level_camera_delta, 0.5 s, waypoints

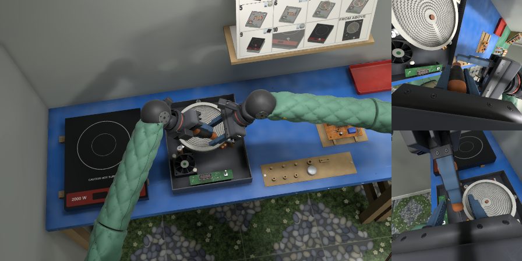R -4 1213 615, -70 71 -10, -14 0 99, 52. L -25 1197 616, 66 75 10, 74 -67 11, 29. Base. Camera 1415, -4 89 46, 100 5 0

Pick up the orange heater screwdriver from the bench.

R563463508497504493465 L501499500500500500471 B500500500
